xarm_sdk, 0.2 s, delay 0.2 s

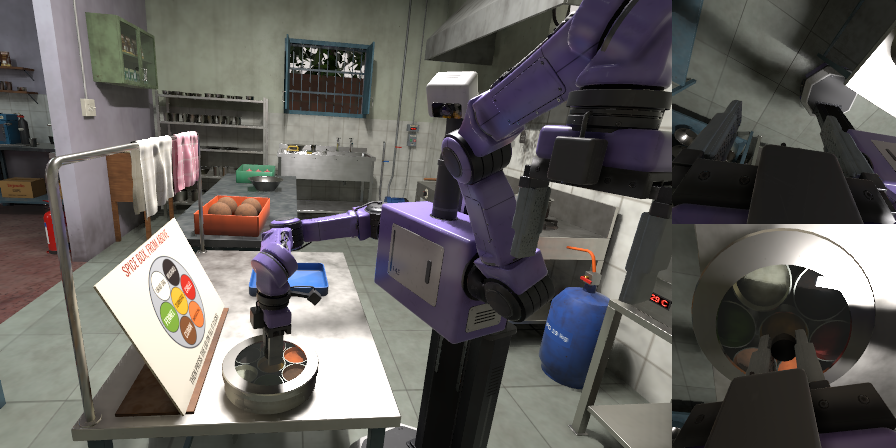R 482 1 69, 1 0 -100, 0 -100 0, 27. L 337 478 454, 0 0 -100, 0 -100 0, 94. Base. Camera 683 663 573, -43 -86 -28, -90 44 6
right.set_servo_cartesian([482.5, 0.6, 68.9, 179.9, -0.6, 0.2])
right.set_gripper_position(243)
left.set_servo_cartesian([337.1, 478.3, 453.7, -180.0, -0.1, 0.0])
left.set_gripper_position(850)
base.move(0.0, 0.0, 0.0)

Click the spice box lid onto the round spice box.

right.set_servo_cartesian([482.7, 0.6, 65.8, 179.7, -0.2, 0.2])
right.set_gripper_position(0)
left.set_servo_cartesian([339.9, 478.8, 453.1, -180.0, 0.0, 0.0])
base.move(0.0, 0.1, 0.0)
